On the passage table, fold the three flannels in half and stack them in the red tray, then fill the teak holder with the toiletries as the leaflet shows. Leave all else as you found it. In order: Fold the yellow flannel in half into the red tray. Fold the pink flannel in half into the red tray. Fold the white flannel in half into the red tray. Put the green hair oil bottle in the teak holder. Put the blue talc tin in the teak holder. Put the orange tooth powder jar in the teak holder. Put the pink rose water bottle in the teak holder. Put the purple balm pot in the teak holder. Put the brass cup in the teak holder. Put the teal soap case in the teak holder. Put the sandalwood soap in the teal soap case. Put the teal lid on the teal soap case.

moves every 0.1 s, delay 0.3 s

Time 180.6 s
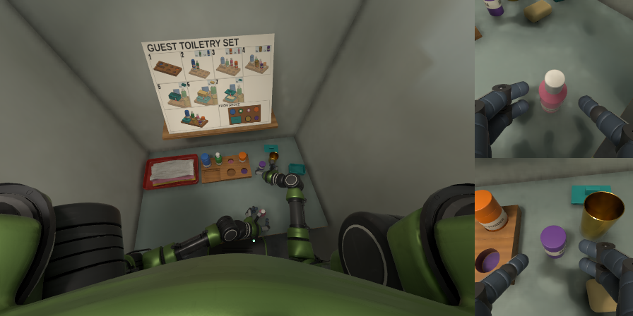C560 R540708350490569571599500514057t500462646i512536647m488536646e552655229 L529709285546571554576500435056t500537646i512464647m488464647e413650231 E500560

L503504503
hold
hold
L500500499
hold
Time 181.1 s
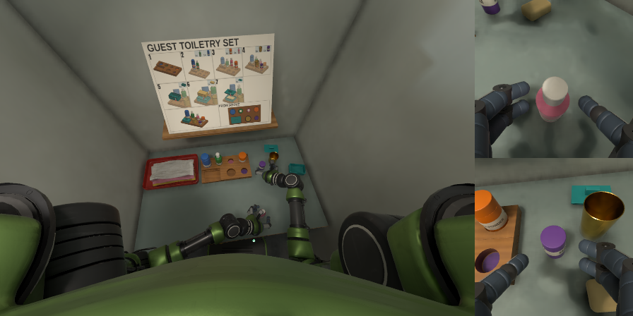C560 R540708350490569571599500514057t500462646i512536647m488536646e552655229 L531712288546571554576500435056t500537646i512464647m488464647e417651232 E500560

hold
Lt500495500i500505500m500505500
hold
Lt500495500i500505500m500505500
Lt500495500i500505500m500505500
Lt500495500i500505500m500505500
Lt500495500i500505500m500505500
Lt500495500i500505500m500505500
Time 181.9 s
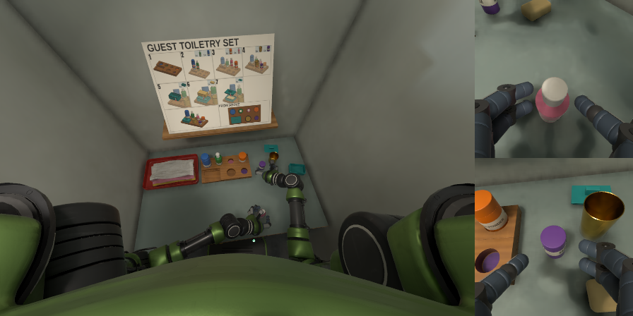C560 R540708350490569571599500514057t500462646i512536647m488536646e552655229 L531712288546571554576500435046t500532646i512469647m488469647e418651232 E500560

Lt500495500i500505500m500505500
Lt500495500i500505500m500505500
Lt500495500i500505500m500505500
Lt500500499i500505500m500500499
Lt500497499i500502499m500502499
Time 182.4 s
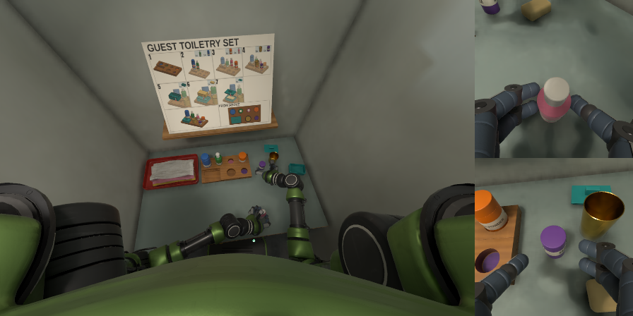C560 R540708350490569571599500514057t500462646i512536647m488536646e552655229 L531712288546571554576500435032t500525646i512476647m488476647e418651232 E500560

Lt500492497i500504498m500506498
Lt500488497i500506498m500509498
Lm500508498
Lt500491497
Li500507498m500509498
hold
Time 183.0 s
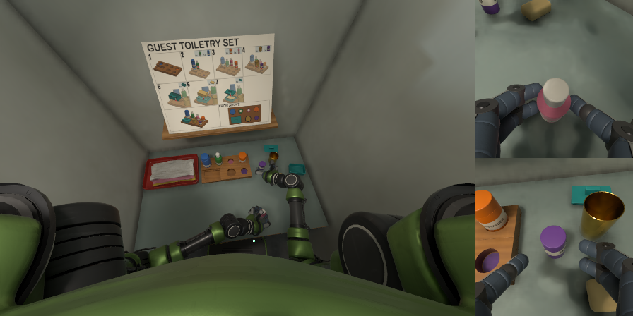C560 R540708350490569571599500514057t500462646i512536647m488536646e552655229 L531712288546571554576500435028t500523645i512479646m488477646e418651232 E500560

hold
L499499499
L499497499t500491498i500508498
L500495499t500490497m500510497
L500493500
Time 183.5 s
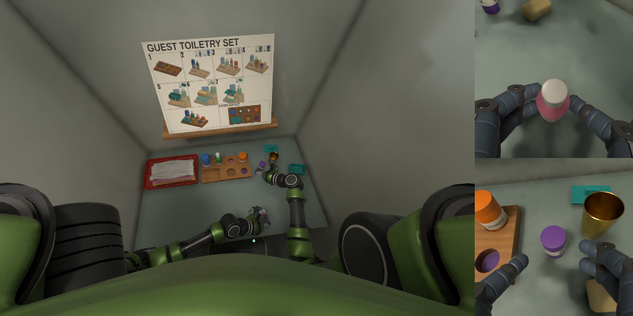C560 R540708350490569571599500514057t500462646i512536647m488536646e552655229 L531712288546571554576500435027t500522645i512479646m488477647e418651232 E500560

L500492500
L499492500500499500500
L496492503500497500500
L493492508500494500500
L487491515500490501500
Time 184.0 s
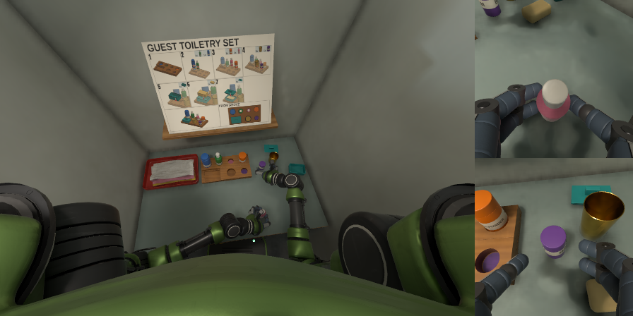C560 R540708350490569571599500514057t500462646i512536647m488536646e552655229 L531710288546571554576500435027t500523645i512479646m488477646e417651232 E500560

L482491521500487501500
L477491527500484501500
L474491532500482501500
L473492535500480501500
L473492537500479501500
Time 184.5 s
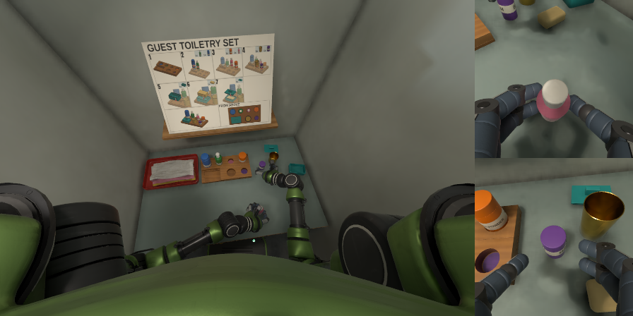C560 R540708350490569571599500514057t500462646i512536647m488536646e552655229 L527707293539571558582501443027t500523645i512479646m488477646e416651230 E500560

L473494537500479501500
L474495537500480501500
L476496536500482501500
L478498535501483501500
L479499535501483500500
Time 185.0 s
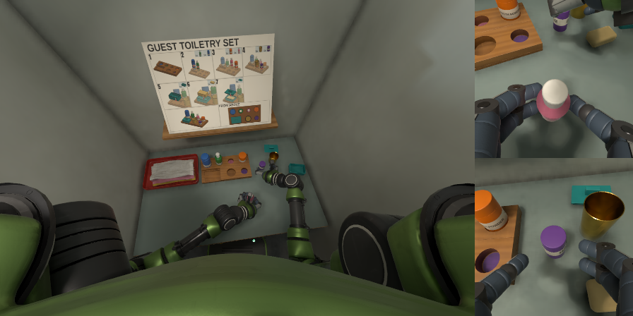C560 R540708350490569571599500514057t500462646i512536647m488536646e552655229 L515704308520572566595501469027t500523645i512479646m488477646e418650226 E500560

L480499536501483500500
L480499538500483500500
L480498539500483500500
L480499539500484501500
L481498538501485500500
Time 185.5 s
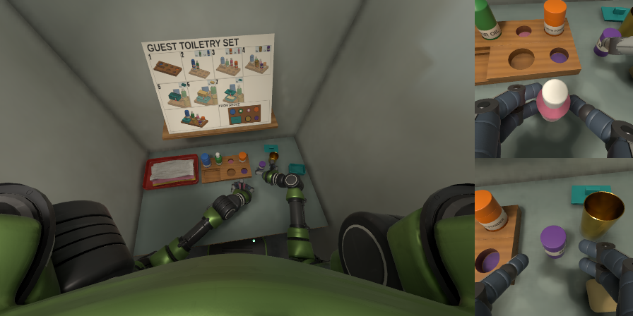C560 R540708350490569571599500514057t500462646i512536647m488536646e552655229 L505703324502572569600502495027t500523645i512479646m488477646e425652227 E500560

L483499537501488501500
L486499535500490500500
L488499533500493500500
L491499532
L492500531
